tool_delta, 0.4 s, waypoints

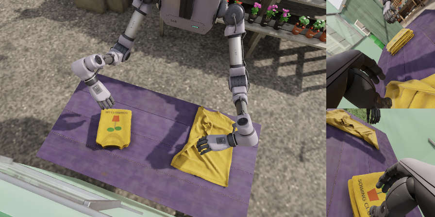R -277 978 485, 5 100 -4, 65 -6 -76, 36, tips 15 21 124, 23 73 125, 5 72 125, -13 73 122, -34 74 110. L 217 1020 252, -40 90 -15, 92 40 -4, 37, tips 15 -21 125, 23 -72 125, 5 -73 125, -13 -73 122, -34 -74 109. Base. Camera 1138, 1 91 41, 100 -1 0

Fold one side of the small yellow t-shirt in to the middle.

R500503500500500500500t500500500i500500500m500500500r500500500l500500500 L498502498500500500499t500500500i500500500r500500500l500500501 B532552499
